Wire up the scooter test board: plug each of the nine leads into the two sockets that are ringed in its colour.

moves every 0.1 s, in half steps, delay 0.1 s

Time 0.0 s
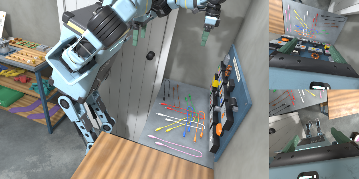C536 R515580462499600500468499405110e485544393 L600578483501600499532500595110e546549532

hold
R498492501e523516498 L497490500e508506504
R494474502499500498500e552532500 L496470505500500497500e517508507
R494456502498500497500e561534511 L499448506499500496500e511504495
R497448502e550522519 L497438502498500497500e486492463
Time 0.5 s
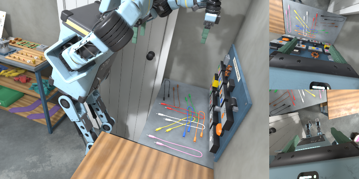C536 R514574462501600499468499405110e494549394 L599571484503600499533500594110e548550532

R500452500e523504518 L488438501499500498500e456476441
R502468496e498490511 L476428505498500494500e449454465
R505484497501500502500e480480502 L475426506498500490500e449448487
R508502497502500503500e485494496 L486468505498500494500e471476491
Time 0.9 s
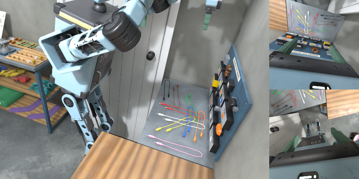C536 R514566462501600499468499405110e495547397 L595555485508600497533500595110e538541525

hold
R508506497
hold
L497488502
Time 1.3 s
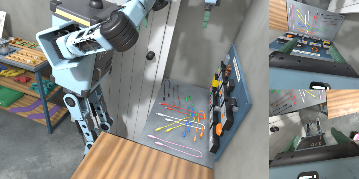C536 R516567462499600500468500405110e495548396 L596556484508600497533500595110e537541524

B498499503
B489494514
B477486531
R493498500 B466478548
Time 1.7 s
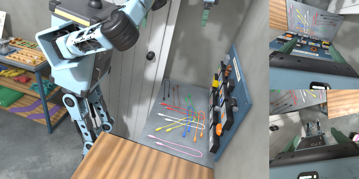C536 R514567464499600500472500404110e494548397 L592556490507600497528501596110e531541527

B458472559
B455470563
R498500497500500500500 B458471559
B464476551
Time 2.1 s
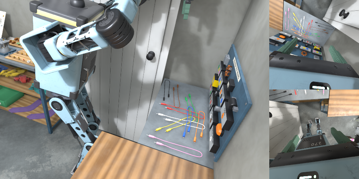C536 R496566469500600500490500400110e491548400 L568554509509600499511501599110e504541533

B475484536
B488492518
hold
hold
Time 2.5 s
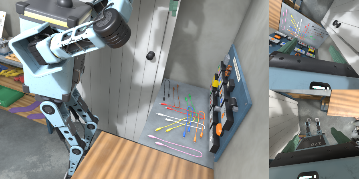C536 R490567469500600500497500400110e490548401 L559554514509600499504500600110e493541534

hold
hold
hold
hold
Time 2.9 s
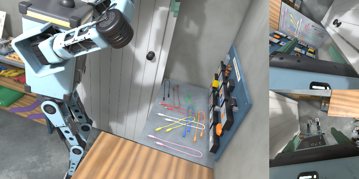C536 R491567469500600500497500400110e490548401 L561555514509600499504500600110e494541535

hold
hold
hold
R500500503508500501460e494498487 L499514498502502503460e505502514
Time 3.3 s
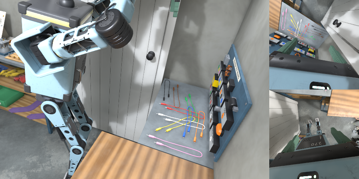C536 R492567469499600500497500400110e490548401 L561555514509600499504500600110e494541534

R499498506518498505460 L500532497505504507460
R502496510533498509460 L505564494508506511460
R506490515549498510460 L507590490512508516460
R505480518565498513460e495564437 L503620490515512521460
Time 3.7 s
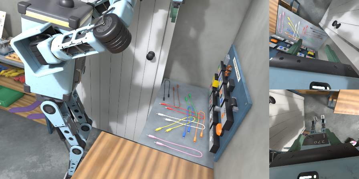C536 R492566472494597524497524403061e490554394 L562568513500600505508495600064e498546538

R503466518575498516461e489576429 L496638491517516525460
R499454508579500518500 L488646494517516527472
R496446498580502520500 L482648498517518527500
R493438480581502521500 L474642501518520526500
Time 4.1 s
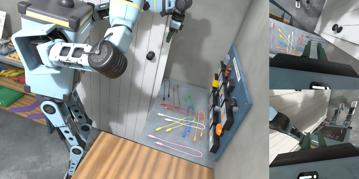C536 R492556474483566573490573432022e487572379 L560600512482596519523485596022e504561540

R492434464579502525500 L466642504517520525500e518564502
R488434445577502529500 L459640507517522525500
R483436431575502533500 L453636513517524525500
R481448418569500535500e431598454 L449630514515524524500
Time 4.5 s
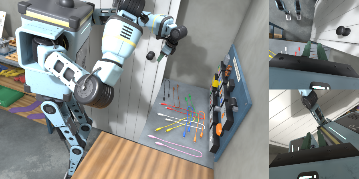C536 R490542463477510597471594483022e476594366 L551631514469588536542478588022e508576541

R479454407565496537500e426598464 L447624518513524522500
R478464403561492538500e429596479 L445612519512524521500
R480476402555490540500e431596492 L443604520512522521500
R482486398552488539500 L443602523511522519500
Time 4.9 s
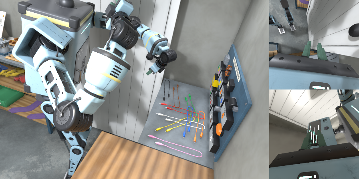C536 R486534441479460589444580522022e459615360 L539657518463578551560479577022e508590542

R481492393549486539500e443610530 L441598524509524520500e495552503
R480502389550484540500e449616549 L439596528508524521500e494550502
R481512376554480545500e433614557 L430600532508526521500e491558504
R481524362558476547500e412602559 L421608537506530523500e485566506
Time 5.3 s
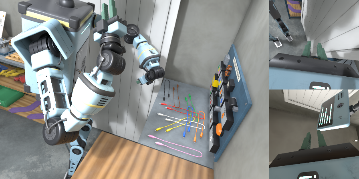C536 R482534416490425565421545540022e445638368 L525679524462568563577485562022e507602543

R476536355561474548500e397592563 L416612537505530524500e480574509
R477548357561474548500e392578566 L415614536502528523500e475580510
R478558361561474545500e389562568 L423624523489524515500e474576511
R476566365563474544500 L435632505476520507500
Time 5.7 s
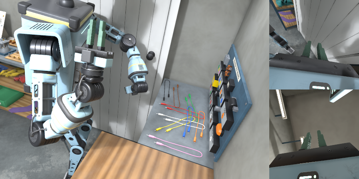C536 R478544385514405527406496534022e421654381 L507705531466563570590499544022e502619545

R474576369564476543500 L437640491467512501500
R471584371566478542500 L440642484463506499500e452584529
R468592378568478540500 L440642488462498498500
R464600386569480539500 L434640497465490495500
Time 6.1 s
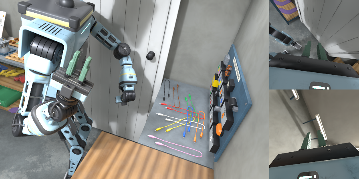C536 R472562358544411486411455506022e395658395 L493736529469579554592510538022e491637549

R457608393573484537500 L427630515472482495500
R451614400574488536500 L418618536482476498500
R447620410576492535500 L406600554491472501500
R442624421576496532500 L395584567501472504500e440546530
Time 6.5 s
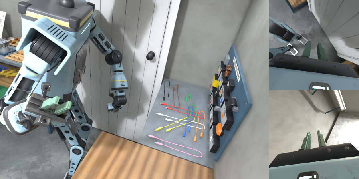C536 R462586336568446451428439467022e372650408 L475762536463585536585515551022e477651555

R436626433575502530500 L388568574506474508500e442538529
R429628445576504532500e442456543 L382554576508476511500e439536528
R420630459577508529500e456462538 L375542573509476513500e436532528
R413630471577512529500e461462532 L367532572512478516500e434530524
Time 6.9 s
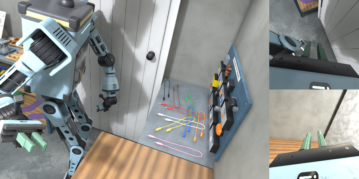C536 R446614324573497432439452437022e358640417 L449774552450580533572518567022e464659561

R408628484575516530500 L363520570513478518500e434528524
R401626499575520530500 L361510566514480520500e435524522
R395618511574524529500 L361502559514482520500e436520521
R390610521571528528500e484476509 L357494554515482521500e434518517
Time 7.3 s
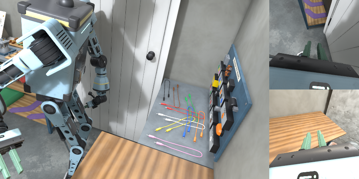C536 R424641324558550436436479426022e350629421 L419777566434568531558520579022e449665566

R397592531563528527500e496494508 L371488547514484520500e439514514
R414574534553524524500e501502502 L392484537512486516500e448508510
R438550527538514520500e500498493 L424488524508490511500e462506505
R463530517525506514500e495490489 L452492515503494508500
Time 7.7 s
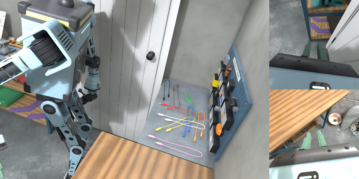C536 R405657330537581454426496433022e349629422 L395775575423557529547519586022e438667568

R481514508512502511500e495488489 L476496507501498504500
L494498502501500502500
hold
hold
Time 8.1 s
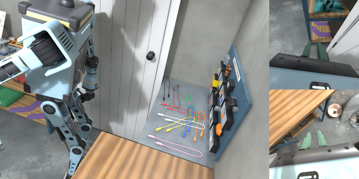C536 R402659332533585458426496433022e349627421 L392774575422555529545519587022e437667568

hold
B500500503
B501501508
B503501515
B504501523
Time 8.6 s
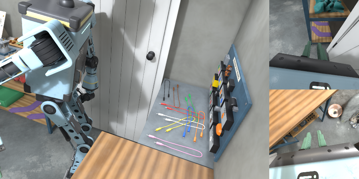C536 R405659331533585459427496432022e351627419 L391774575421555528544519588022e435667569

B504502530
L500500500 B505503536
B506503542
B507503549
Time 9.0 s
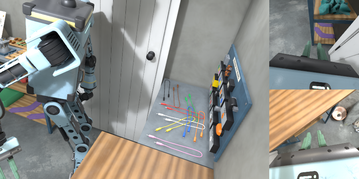C536 R423659332537585462434496425022e361627413 L385774573419555520536519591022e429667571

B508503555
B509504560
B510504563
B510505568
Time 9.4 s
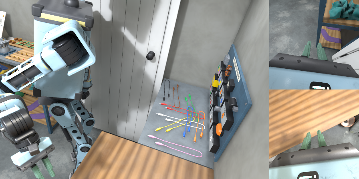C536 R454659336543585469447496415022e380627406 L375774567417555506519519596022e419667573

B511505572
B511506576
B511506578
B512506581
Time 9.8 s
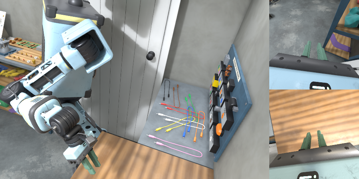C536 R492659350549585479468496406022e405627401 L364774558418555487497519598022e405667573

B512505583
B512506584
B512506583
B512506583
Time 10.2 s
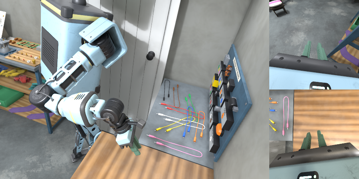C536 R531659375552585492492496400022e434627403 L355774544423555467473519594022e390667569

B512506583
B512506582
B512505580
B511505576
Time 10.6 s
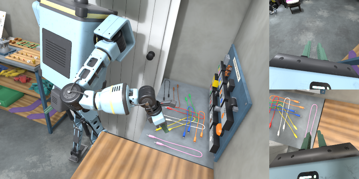C536 R562659409553585506518496402022e461627412 L349774529434555449450519585022e377667562

B511505573
B510505569
B510505565
B509504561
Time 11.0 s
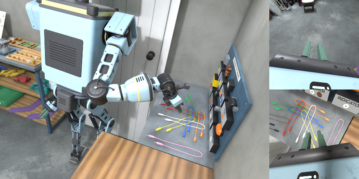C536 R581659444550585517539496408022e481627424 L347774514447555435433519572022e367667553

B508504556
B507503550
B506503544
B506503538
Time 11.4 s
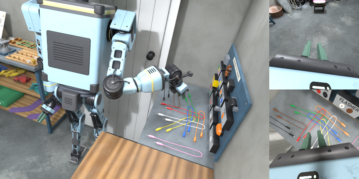C536 R590659473547585525553496415022e494627436 L347774504458555428422519560022e362667546

B505502532
B504501524
B503501518
B501501511
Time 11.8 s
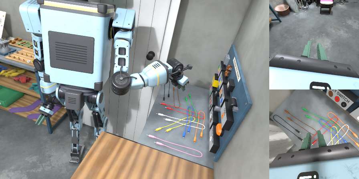C536 R593659489544585529561496421022e500627443 L349774498465555424417519552022e359667542

hold
hold
hold
hold
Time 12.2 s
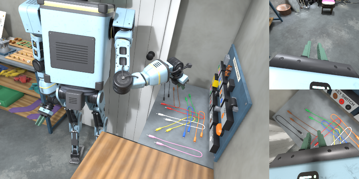C536 R593659491544585530562496421022e500627443 L349774497466555424416519551022e359667541

hold
hold
R501502502
R509508509500492500500
R520518518500484500500
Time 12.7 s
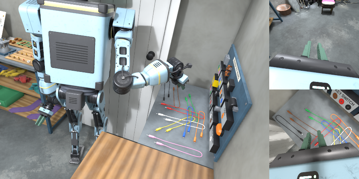C536 R593659492544585530562496422022e501628444 L349774497466555424416519551022e359667541

R539530534501472502500
R556540551500460503500
R565546562500452503500
R568550569500448503500
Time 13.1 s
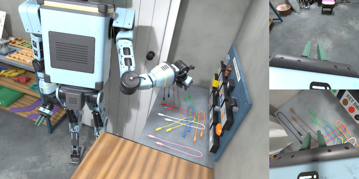C536 R602667500534585540580497439022e518628447 L349774497466555424416519551022e359667541

R570552568500448503500
R569554566501448502500
R565554562501452502500
R559550552498460501500
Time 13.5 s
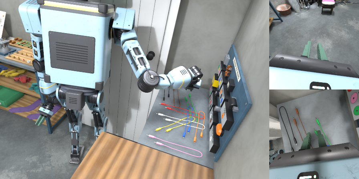C536 R618679515513585551597500475022e542629460 L349774497466555424416519551022e359667541

R539540534498474501500
R518532515500488500500
R506518501499496498500
R502506499
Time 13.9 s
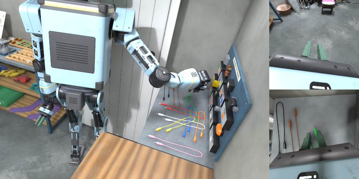C536 R625687521504585552600501492022e551630469 L349774497466555424416519551022e359667541

hold
hold
R500514507
R502528513500502500500
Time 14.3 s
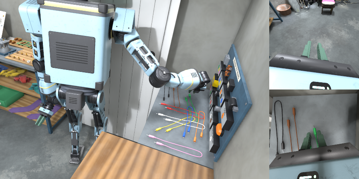C536 R625687521504586551600500492022e551630469 L349774497466555424416519551022e359667541

R505540514
R503544508
R501536504
R500524500
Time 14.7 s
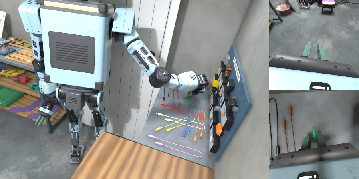C536 R625696524504586552600500492022e551633473 L349774497466555424416519551022e359667541

R500510500
hold
R500500500500500500478
hold
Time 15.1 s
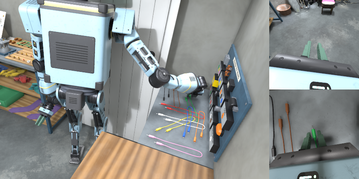C536 R625698524504586552600500491022e551634474 L349774497466555424416519551022e359667541

hold
hold
hold
hold
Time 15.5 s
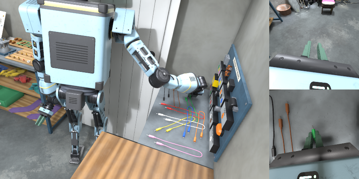C536 R625698524504586552600500491010e551634474 L349774497466555424416519551022e359667541

hold
R500484500500502500500
R500466500500506500500
R505450497500522500500
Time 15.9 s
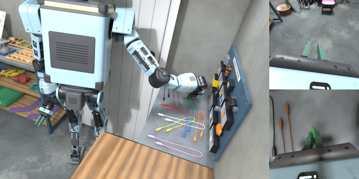C536 R625696524505586551600500490010e551633472 L349774497466555424416519551022e359667541

R511444495503540500500
R513452494503552500500
R514468488502556499500
R514476488502558499500
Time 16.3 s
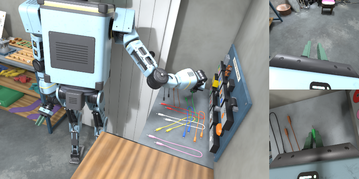C536 R628685523521585548592500460010e545632465 L349774497466555424416519551022e359667541

R509482489502560499500
R506486488502562499500e474522498
R505490489502560499500
R507492493500560500500
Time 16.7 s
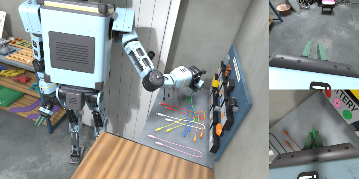C536 R629682520541585534565499424010e540636464 L349774497466555424416519551022e359667541

R507494493500560500500
R507492495502560499500
R505492494502560499500
R507490493502560499500
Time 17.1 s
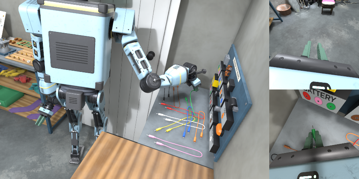C536 R631680519552584513525499403010e539642470 L349774497466555424416519551022e359667541

R510486493500560500500
R518482487500558500500
R528480480499554498500
R538488478500538500500
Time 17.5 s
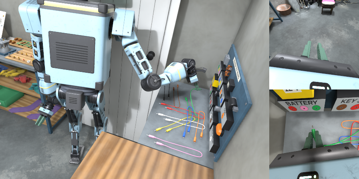C536 R634676516553584489481499402010e544645481 L349774497466555424416519551022e359667541

R547496479500520500500
R540500484500508500500
R527500490
R514500495
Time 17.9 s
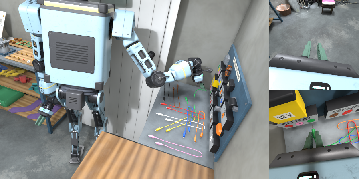C536 R643676512551584481467498406010e550643485 L349774497466555424416519551022e359667541

hold
hold
R501502502
R501504502
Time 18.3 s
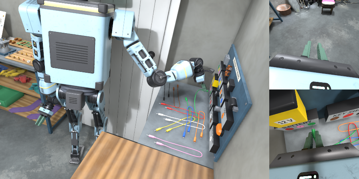C536 R644676512551584481467499406010e550643485 L349774497466555424416519551022e359667541

R504502502
R504500499
R504500499
R504500499
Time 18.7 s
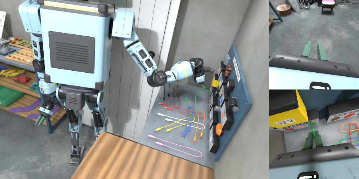C536 R645676512551584481467499406010e551642485 L349774497466555424416519551022e359667541

R504500499
R503500498
R503500498
hold
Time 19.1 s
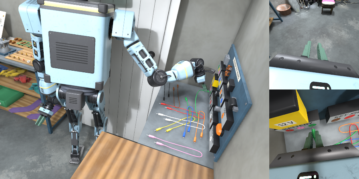C536 R646676512551584481467499406010e551642485 L349774497466555424416519551022e359667541

hold
hold
R504500499
R509500499
R510498498498500501500
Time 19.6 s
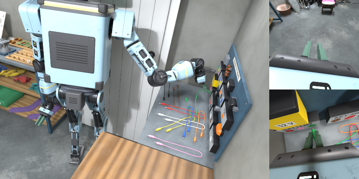C536 R646676512551584481467499405010e552642486 L349774497466555424416519551022e359667541

R512498496
R514498495
R514498495
R514498495
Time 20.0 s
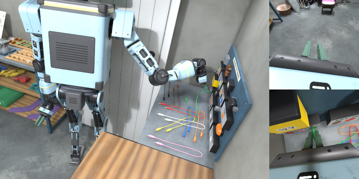C536 R648676511550585481467498406010e554640487 L349774497466555424416519551022e359667541

R515498494
R518500495502500499500
R520500493
R524500493
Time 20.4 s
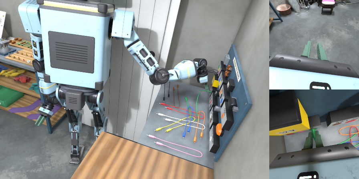C536 R649676511548586482467498406010e555640488 L348774497466555424416519551022e359667541

R527500490498500497500
R504504499500500500500
hold
hold
